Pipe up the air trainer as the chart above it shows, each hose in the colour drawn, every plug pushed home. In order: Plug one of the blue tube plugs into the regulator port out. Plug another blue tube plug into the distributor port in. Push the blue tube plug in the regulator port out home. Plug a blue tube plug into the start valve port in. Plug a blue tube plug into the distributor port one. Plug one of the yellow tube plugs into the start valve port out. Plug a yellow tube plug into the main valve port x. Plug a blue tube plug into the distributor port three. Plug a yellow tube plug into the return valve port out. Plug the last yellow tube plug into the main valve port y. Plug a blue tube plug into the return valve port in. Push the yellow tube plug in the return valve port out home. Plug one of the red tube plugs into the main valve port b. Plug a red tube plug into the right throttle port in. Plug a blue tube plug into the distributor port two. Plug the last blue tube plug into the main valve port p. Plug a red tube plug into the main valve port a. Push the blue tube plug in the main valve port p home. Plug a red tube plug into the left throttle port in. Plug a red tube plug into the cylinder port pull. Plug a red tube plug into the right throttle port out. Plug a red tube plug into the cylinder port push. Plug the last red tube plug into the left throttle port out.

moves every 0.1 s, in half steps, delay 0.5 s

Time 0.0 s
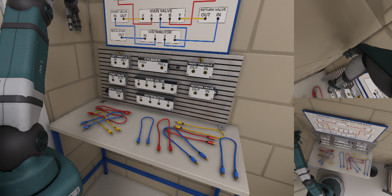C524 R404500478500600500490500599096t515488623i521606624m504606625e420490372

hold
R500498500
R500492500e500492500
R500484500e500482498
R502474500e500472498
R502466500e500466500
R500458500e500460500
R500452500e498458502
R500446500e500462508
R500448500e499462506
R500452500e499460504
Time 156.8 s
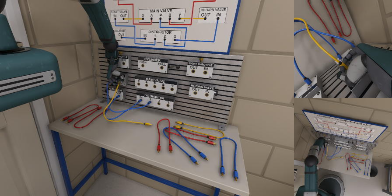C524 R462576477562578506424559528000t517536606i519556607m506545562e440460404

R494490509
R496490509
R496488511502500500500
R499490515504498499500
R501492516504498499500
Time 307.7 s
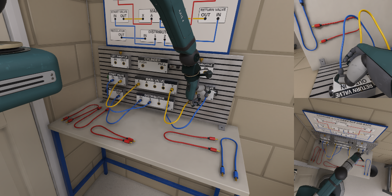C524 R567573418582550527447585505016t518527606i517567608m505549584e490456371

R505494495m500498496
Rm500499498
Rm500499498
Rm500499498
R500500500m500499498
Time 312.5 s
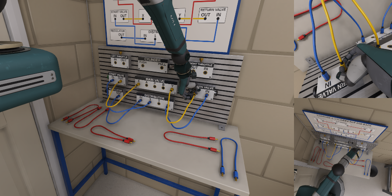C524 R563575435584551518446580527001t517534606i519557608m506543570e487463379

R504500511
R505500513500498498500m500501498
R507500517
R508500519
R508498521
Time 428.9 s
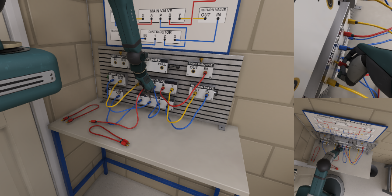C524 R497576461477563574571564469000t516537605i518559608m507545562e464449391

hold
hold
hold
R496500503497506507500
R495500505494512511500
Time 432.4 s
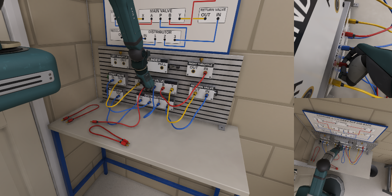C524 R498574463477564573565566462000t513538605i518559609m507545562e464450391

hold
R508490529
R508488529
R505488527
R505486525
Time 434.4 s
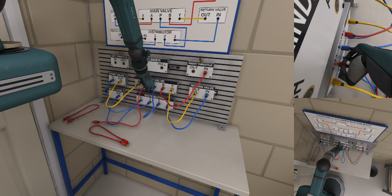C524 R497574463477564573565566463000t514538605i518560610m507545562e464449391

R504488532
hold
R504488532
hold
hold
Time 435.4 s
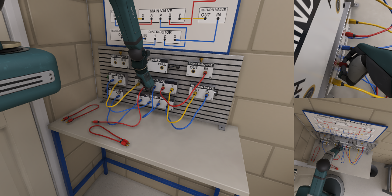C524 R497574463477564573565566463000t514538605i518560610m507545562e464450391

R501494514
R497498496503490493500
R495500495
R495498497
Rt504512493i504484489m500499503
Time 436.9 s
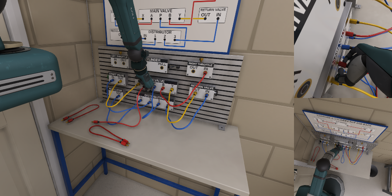C524 R496574463476564573568565466011t518527606i518564607m507544571e464449391

Rm499499503
hold
Ri499502501m500500502
hold
hold
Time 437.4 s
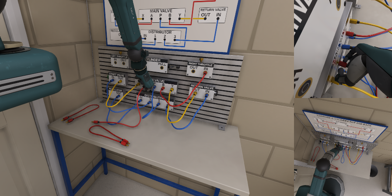C524 R496574463475564573568565466011t518529606i518566607m506544573e463449391

R507504495
R508510490500502500500
Ri500501500m501501501
Rt500505500i501496500
Ri501495500m500501500
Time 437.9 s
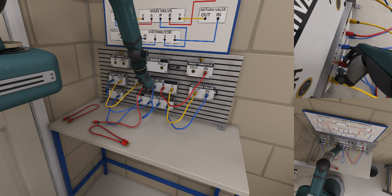C524 R496574463475564573568565466011t518529606i517566608m506543575e463449391

Ri500495500
Rt500499500i500495500
Rt500497500i500495500
Rt501502498i501497498m500500499
Rt501513494i502490493m500500497
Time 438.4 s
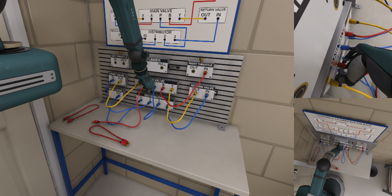C524 R497575462476564573568564466005t518532606i518561608m507544575e464450391

Rt502521489i504484488
Rt502522488i504481486m500500497
Rm500500497
Rm500500497
Rt502521488i504479485m500500497
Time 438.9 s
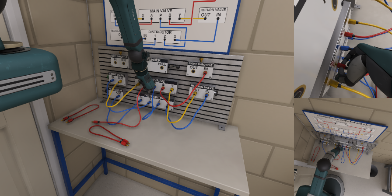C524 R497575462476564573568565465003t518532606i519556608m506544573e464450391

Rm500500497
hold
Rt502522487m500500497
R502496500498502502500
R504492499499504504500m500500497
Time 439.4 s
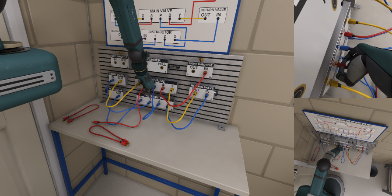C524 R497575462476564573568565465001t518534606i519556609m506544569e464450391

R506490499499506504500i505478483m500501498
R506490501
R507492505
R508492509
R510492510
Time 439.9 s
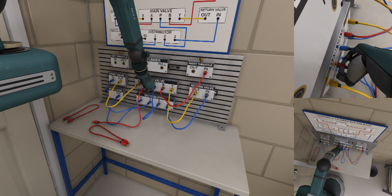C524 R497575461476565573567565464001t518534607i519556610m506544565e464449391

R511492514
R512492518
R512492520
R513494524
R513494526
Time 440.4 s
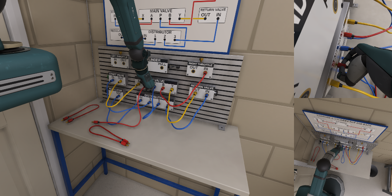C524 R498575462477565572565566462001t516535606i518557610m506545563e464449391

R513492526
hold
hold
hold
hold
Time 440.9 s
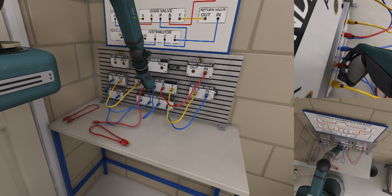C524 R498575462477565573564566461001t515535606i518557610m506545563e464450391

hold
R511494526
hold
R509492525
R507492525
R505492524
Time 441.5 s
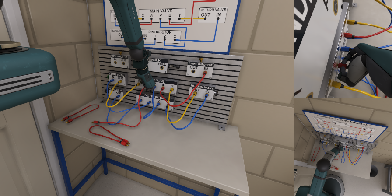C524 R498575462478565573564566461001t514535606i518556610m506545563e465450391

R505492524
hold
hold
R504492522502492498500
R502492522
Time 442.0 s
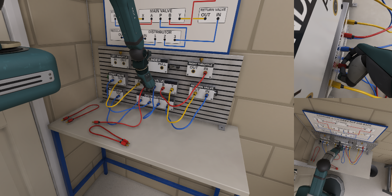C524 R498575462478564573564566461001t514534606i518556610m506545563e465450391

R500492520500492498500
R500490520
R500492520
R500492520
hold
R500492520
hold
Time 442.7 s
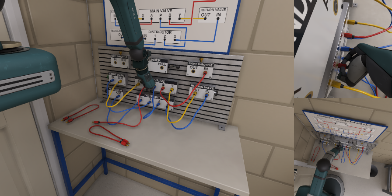C524 R498574462477565573564566461001t515535606i518556610m506545563e464450391

hold
hold
hold
hold
hold
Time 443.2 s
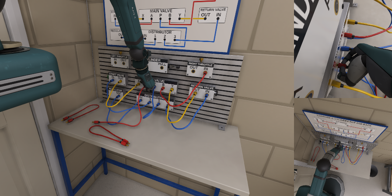C524 R498574462477565572564566461001t515535606i518557610m506545563e464450391

R500492522501492496500
R501492524
R501492526
R502492528
R502492530501492496500
R502492532
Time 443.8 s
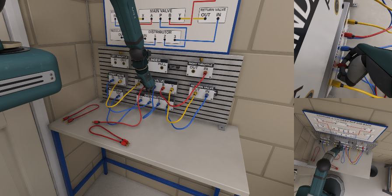C524 R498574462477565572564566461001t516535606i518557610m506545563e464450391

hold
hold
R502492532501490496500
R500492533
hold
hold
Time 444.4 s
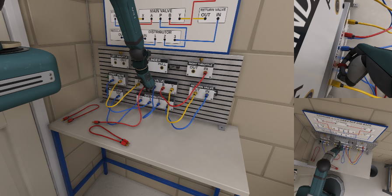C524 R498574462477565572564566461001t515535606i518557610m506545563e464450391

R498496513
R499498496499490496500
R497500495
Ri505478483m500500499
R500496498500494498500t503516491i504485488m500500502
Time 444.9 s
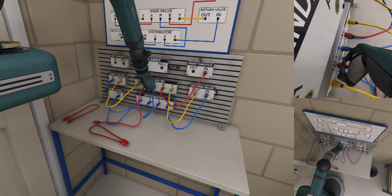C524 R498574462477565572565566462001t515535606i518557610m506545563e464450391

Rt501505497i501498494m500500504
Rt500496499i499508497m500499507
R500496500t500494501i499510498
Rt500493501i499510499
Rt500497500i499509500m500500502
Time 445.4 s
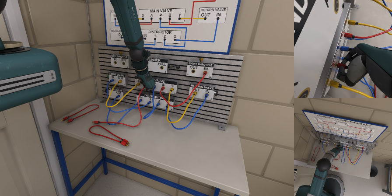C524 R498575462476565572567565464001t517534607i518556610m506545563e464449391

R502498498i499508500m500500502
Rt500501499m500500502
Ri499506501m500500502
Rm500500502
Rm500500502
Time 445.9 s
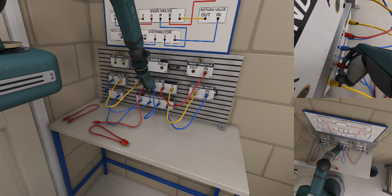C524 R497575462475566571568564464011t517528607i518563607m506544570e464449391

Ri499505501
Ri499504501
hold
hold
R503500495
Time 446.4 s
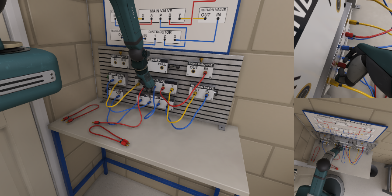C524 R497575462475566571568564464011t517529606i517566607m506544573e464449391

R503504493
Ri499503501
Rt500505500i500497501
Ri500495500
Ri501495499
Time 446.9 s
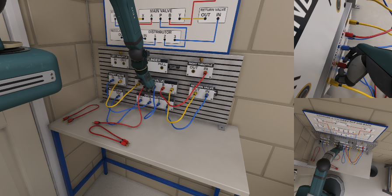C524 R497575462475566571568564464011t517529606i517566608m506544574e464449391

Rt500498500i501495500
Rt500497500i500495500
Rt500497500i500496501
Rt501507497i501494496m500500499
Rt502517492i503488491m500500497
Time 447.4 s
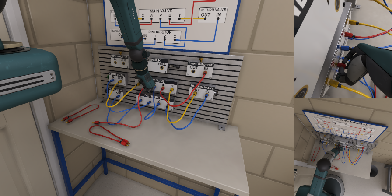C524 R497575461475566571568564464005t517532606i518560608m506544574e464449391

Rt503523488i504482486
Rt502522488m500500497
Ri505480485m500500497
Rt503521488m500500497
Rt503521487i505479484m500500497
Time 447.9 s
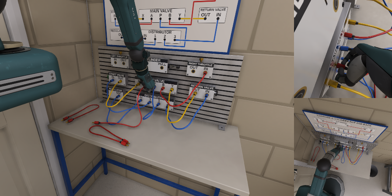C524 R498575461475566571568564464003t518532606i519556608m506544573e464449391

hold
R502500498500502500500t502522487m500500497
R505496497502504500500
R505494497502504500500
R508492500502504500500t503522487i505478483m500501497
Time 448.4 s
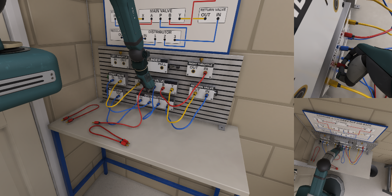C524 R497575461475566571568564464001t518534606i518557609m507544568e464449391

R509492506502502500500
R510492510
R511494512
R511494516
R514494520
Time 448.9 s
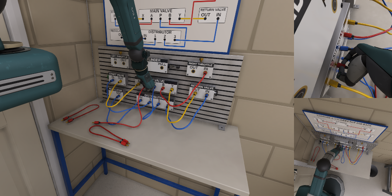C524 R498575461476565572567565464001t517534606i518557610m507544565e464449391

R515494524
R515494526
R515494526
hold
hold
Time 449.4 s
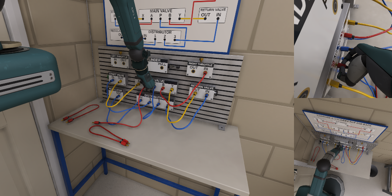C524 R498574462477565573566565463001t516535606i518557610m507545563e464450391

R511494524
R509494525
R509494523
R505492524502494498500
hold
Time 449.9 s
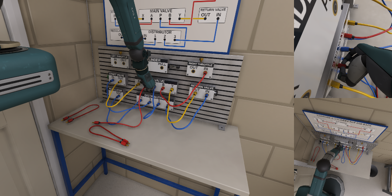C524 R498574462477564573565566463001t514535606i518557610m507545563e465450391

hold
R505492524500494498500
R504492522
R502492520
R502490520502494498500
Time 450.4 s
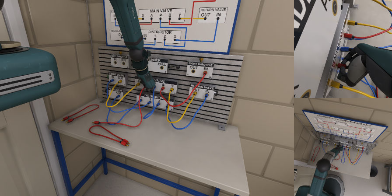C524 R498574462477564573566566463001t515535606i518557610m507545563e465450391

hold
R502492520
hold
hold
R500490520501492496500
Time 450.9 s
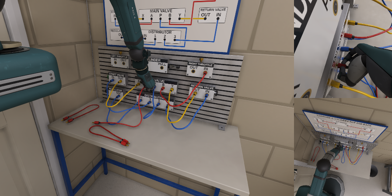C524 R498574462477564573566566463001t515535606i518557610m507545563e464449391

R498490523
R498490523501492496500
hold
hold
hold
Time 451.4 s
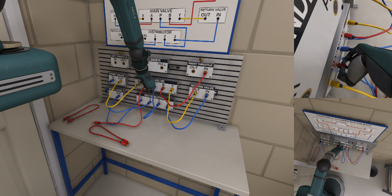C524 R498574462477565573566565463001t515535606i518557610m507545563e464449391

hold
hold
hold
hold
hold
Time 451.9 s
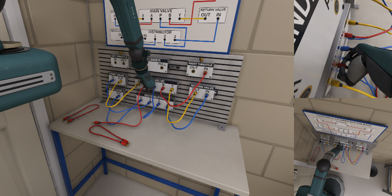C524 R498574462476565573566565464001t516535606i518558611m507545563e464449391

hold
hold
R503492524499492496500
R503490526
R504490528501492496500
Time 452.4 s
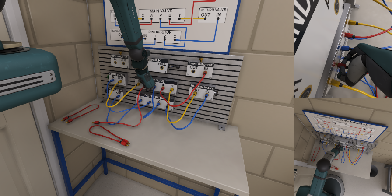C524 R498574462476565573566565464001t516535606i518558611m507545563e464449391

R504490530
R506490531
hold
hold
hold
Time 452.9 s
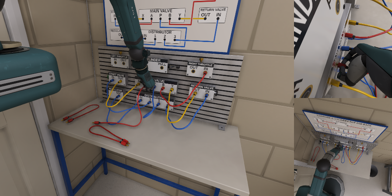C524 R498574462476565572567565464001t516535606i518558611m507545563e464449391

R503492524500494498500
R502494512500498500500
R500496502
R499496494500496498500i506477483
R501496494t504515491i504483487m500500502
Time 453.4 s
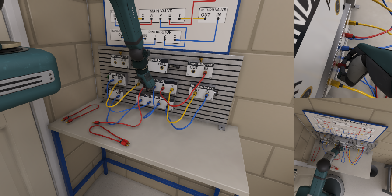C524 R498574462476565572566565463001t516535606i518558611m507545563e464450391

Rt502504498i501496494m500499506
Rt501496500i500506497m500497509
Rt501495500i500508497m500499506
R501496496t500494501i499508498
Rt500497500i499508499m500500502
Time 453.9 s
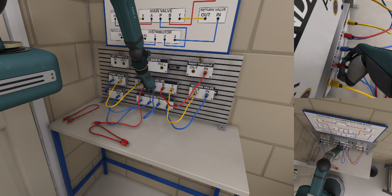C524 R498574462477565572566565463001t516535607i518557611m507545563e464449391

Rt500499500i499508500m500500502
R505498493502502500500
R502502487508510500500t500501500i499506501m500501502
R496504482515520503500
R493506477521524504500i499505502
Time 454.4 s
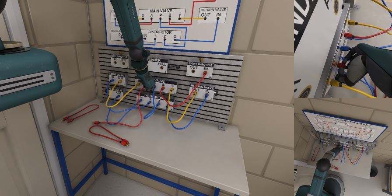C524 R497574462476565572566565463008t517529607i518562606m507543571e464449391

R491508477521524504500
R493506487515516503500i499502501
Ri500500501
R496500499i500499500
R498500498i500498500
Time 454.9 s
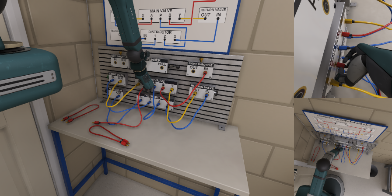C524 R497574460484558580562569463010t517530607i517567607m507544574e464448391

Ri500497500m499500500
Ri500497500
R500500500
Ri500498499m500500501
hold
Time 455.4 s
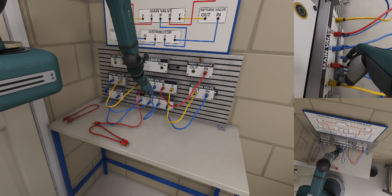C524 R496575459489552585558572463011t517530607i517568608m507544574e464449391

hold
hold
hold
hold
R496504503
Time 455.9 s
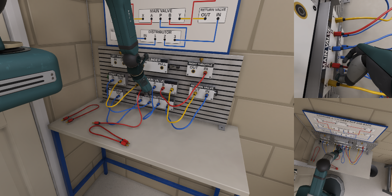C524 R496575459489552585558572463009t517530607i517564608m506543574e464449391

R493508505500498500500t500504500i500494500
R493508504i500495500
R496504503i500495500
Rt500502500i501495500
Rt500497500i500495500
Ri501495500
Ri501495499
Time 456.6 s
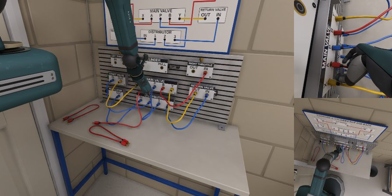C524 R495576459488552585559572464004t517532607i518561608m506543574e463449391

Ri501495499
Rt500503499i500498499m500501500
Rt501510496i501492495m500500498
Rt502517491i503485489m500500497
Rt503519490i504483488m500500497
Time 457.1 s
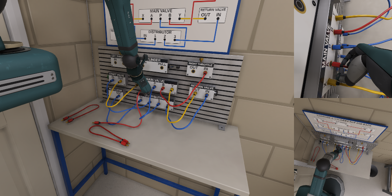C524 R495576459488552585559572464003t517530607i519555608m506543574e463449391

Rt503519489i504482487m500500497
Rt503520488i505481486m500500497
Rt503521487i504481486m500500497
Ri505481485m500500497
Rt504522486i505480485m500500497
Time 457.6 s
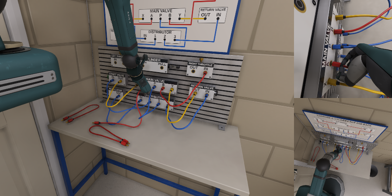C524 R495576459488552584559572464000t517534606i519554608m506544571e463450392

Rm500500497
hold
Rt504523485i505480484m500500497
hold
hold
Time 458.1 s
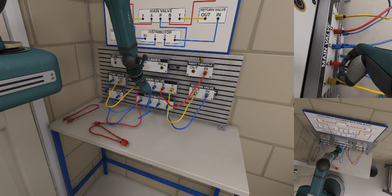C524 R495576459488552584559572464000t517534607i519552608m506544567e463450392

R505496503
R507494505
R510494508
R511496512
R511496514m500501499
R511494516
R512494520
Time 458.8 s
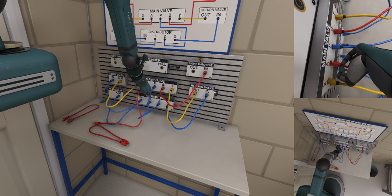C524 R495576459488552584559572463000t517535607i519552609m506545563e463449391

R513494522t504521487
R513496524
R513494522
R513492522
hold
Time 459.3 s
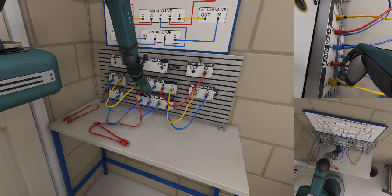C524 R496576460488553584558572463000t517537606i519551607m506546562e463450392

Rm500499501
hold
hold
hold
R511492522
